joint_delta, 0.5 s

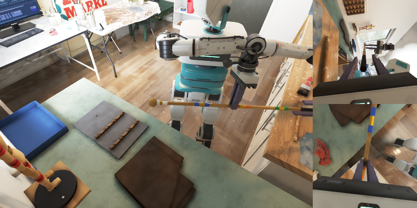R joints 112 -5 -83 79 98 -98 164, 422 98 1066, 21 0 -98, -96 -19 -20, 14. L joints -49 89 21 72 10 101 -27, 361 412 1031, 19 -98 10, -3 10 99, 56. Torso joints 325. Base. Camera 971 -147 1612, -68 -11 -73, -15 99 -1

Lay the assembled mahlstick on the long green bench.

R497563491527503505466486 L578428521547418468574500 B500500500
